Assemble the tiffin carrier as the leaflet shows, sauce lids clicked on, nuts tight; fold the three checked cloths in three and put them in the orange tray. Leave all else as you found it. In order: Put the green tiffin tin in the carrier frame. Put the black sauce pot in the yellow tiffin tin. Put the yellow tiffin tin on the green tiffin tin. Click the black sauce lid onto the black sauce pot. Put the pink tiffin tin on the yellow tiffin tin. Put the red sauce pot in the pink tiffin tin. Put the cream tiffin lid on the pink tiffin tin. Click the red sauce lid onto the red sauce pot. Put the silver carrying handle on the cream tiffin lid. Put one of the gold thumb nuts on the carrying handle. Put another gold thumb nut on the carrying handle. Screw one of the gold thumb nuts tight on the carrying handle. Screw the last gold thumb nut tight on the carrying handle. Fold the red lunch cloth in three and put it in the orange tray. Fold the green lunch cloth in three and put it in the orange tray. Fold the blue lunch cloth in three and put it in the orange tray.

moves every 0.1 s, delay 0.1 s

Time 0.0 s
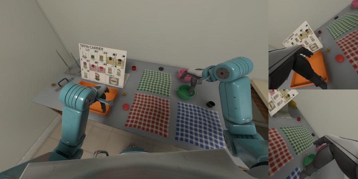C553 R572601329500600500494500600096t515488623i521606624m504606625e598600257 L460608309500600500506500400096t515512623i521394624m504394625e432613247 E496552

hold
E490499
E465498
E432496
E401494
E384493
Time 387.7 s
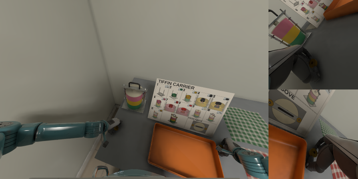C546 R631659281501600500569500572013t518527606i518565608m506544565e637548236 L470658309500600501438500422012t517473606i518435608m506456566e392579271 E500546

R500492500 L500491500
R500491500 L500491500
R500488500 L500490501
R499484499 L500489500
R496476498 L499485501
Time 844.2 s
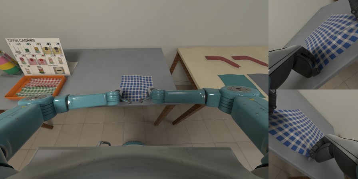C555 R528647332500600500504500600000t513548621i520554625m504552624e593574287 L475650331500600500505500400024t515473624i521434625m504434625e409582283 E500555

R496500499
R496500499
hold
hold
hold
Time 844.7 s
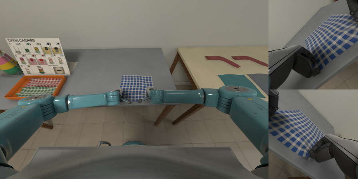C555 R526647332500600500504500600000t513548621i520554625m504552624e592574288 L475650331500600500505500400024t515473624i521434625m504434625e409582283 E500555

L500501500
L500502500
hold
L500503499
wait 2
Lt500498500i500502500m500501500
Lt501491498i500506499m500503499
Lt501485496i500510497m500505498
Lt501486496i500509497m500505498
Lt501487496i499509497m500505499
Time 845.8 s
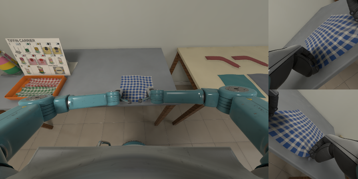C555 R526647332500600500504500600000t513548621i520554625m504552624e592574288 L475650331500600501505501400009t516463622i521441624m504437624e409582283 E500555

hold
L500502500t500495499i500503499
Lt500497500i500503500
Lt500500501i500501501m500500501
L499503500t500503501i500500501
Lm500501501
Lt500503501m500500501
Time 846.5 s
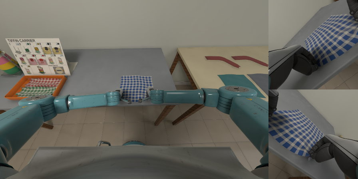C555 R526647332500600500504500600000t513548621i520554625m504552624e592574288 L475650332500600501505501400003t516461622i521444624m504441624e409582283 E500555

L500503499t500498500i500501500m500501501
Lt500495499i500502500m500501500
Lt501488496i500507498m500503499
Lt501485494i500509496m500505498
Lt502479490i499513494m500507497
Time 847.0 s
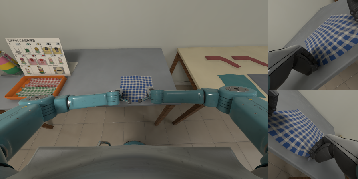C555 R526647332500600500504500600000t513548621i520554625m504552624e592574288 L475650332500600501505501400000t516459622i521446624m504444623e409582283 E500555

L499502499
Lt502478490i499515494m501506498
L499503500
Lt503477489i500516493m501506497
Lt503476489i499516493m500507497
L500503499
L500502499
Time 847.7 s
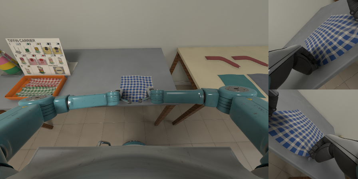C555 R526647332500600500504500600000t513548621i520554625m504552624e592574288 L475650332500600501505501400000t516459622i520445624m505446623e409582283 E500555

Li501517493m500507497
Lt504476488
Lt503475488
Lm500508497
hold
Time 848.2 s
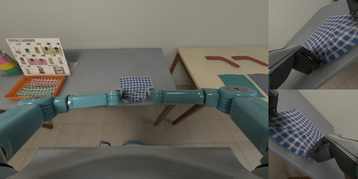C555 R526647332500600500504500600000t513548621i520554625m504552624e592574288 L475650332500600501505501400000t517457622i527448624m504447623e409582283 E500555

hold
Lm501507497
Lt502476488
L500500500
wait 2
L500498500
L500496500
L500495501i492516493
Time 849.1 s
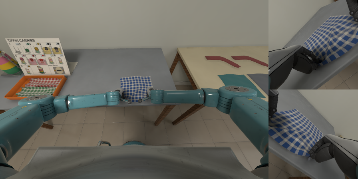C555 R526647332500600500504500600000t513548621i520554625m504552624e592574288 L475649331500600500505500400000t517456622i528447624m504448624e409582283 E500555

L500495501
L500496501
L500497500t502477489m501507497
hold
hold
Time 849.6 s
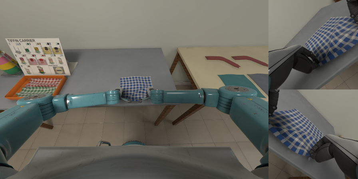C555 R526647332500600500504500600000t513548621i520554625m504552624e592574288 L475647331500600500505500400000t517454622i528447625m504448624e408581283 E500555

Lt502477488i492517492m501508496
hold
Li493519491
Li497523489
hold
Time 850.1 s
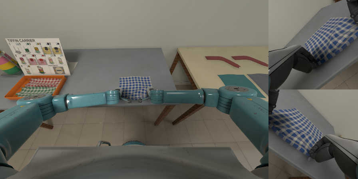C555 R526647332500600500504500600000t513548621i520554625m504552624e592574288 L475647331500600500505500400000t516453622i522442626m505450624e408581283 E500555

Li496524489
hold
hold
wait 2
R500497501 L500497501
R500492501 L500492502
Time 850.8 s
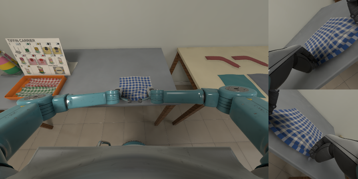C555 R526647332500600500504500600000t513548621i520554625m504552624e592574288 L475647331500600500505500400000t516453622i522442626m505450623e408581283 E500555

R500487503 L499487503
R500483504 L499484504
R500480506 L500480507
R500479508 L500478509
R500478511 L500478511
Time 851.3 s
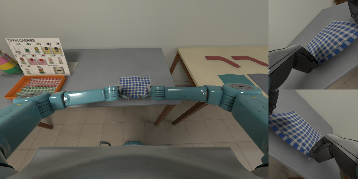C555 R526639334500600500504500600000t513548621i520554625m504552624e593570289 L475639334500600500505500400000t516453622i522442626m505450623e407577285 E500555

R501478512e501486507 L500479512e500487509
R501478512e501485507 L500479512
R500479512 L500478512
R500479512 L500478512
R500478512 L500479512
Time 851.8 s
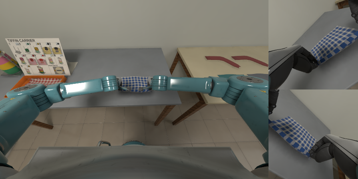C555 R526628340500600500504500600000t513548621i520554625m504552624e594565292 L474629340500600500505500400000t516453622i522442626m505450623e407572288 E500555

R500478511 L500478511
R500477509 L500477509
R500477506 L500476507
R500476504e501485504 L500476505
R500476503 L500476503
